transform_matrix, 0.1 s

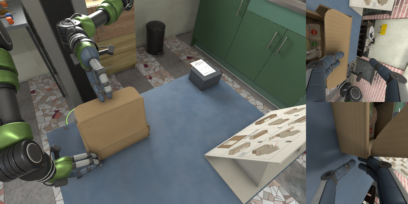R 575 -119 47, 3 79 -61, -2 61 79, 4, tips 0 -11 145, 12 10 146, -12 10 146. L 499 -7 273, 82 5 -57, 57 4 82, 65, tips 0 38 146, 12 -39 147, -12 -49 147. Base. Camera 852 -83 640, -53 36 -77, 53 85 3
right matrix: -0.999 -0.017 0.033 0.575 0.015 0.614 0.789 -0.119 -0.034 0.789 -0.613 0.047; gripper: 0.004; thumb: 0.000 -0.011 0.145; index: 0.012 0.010 0.146; middle: -0.012 0.010 0.146
left matrix: -0.060 0.572 0.818 0.499 0.998 0.036 0.047 -0.007 -0.003 0.820 -0.573 0.273; gripper: 0.065; thumb: 0.000 0.038 0.146; index: 0.012 -0.039 0.147; middle: -0.012 -0.049 0.147
base: 0.000 0.000 0.000

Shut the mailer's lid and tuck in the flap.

right matrix: -0.999 -0.017 0.033 0.575 0.016 0.613 0.790 -0.119 -0.033 0.790 -0.613 0.046; gripper: 0.005; thumb: 0.000 -0.012 0.145; index: 0.012 0.011 0.147
left matrix: -0.060 0.722 0.689 0.504 0.998 0.042 0.044 -0.007 0.003 0.690 -0.723 0.255; gripper: 0.063; index: 0.012 -0.038 0.147; middle: -0.012 -0.046 0.147
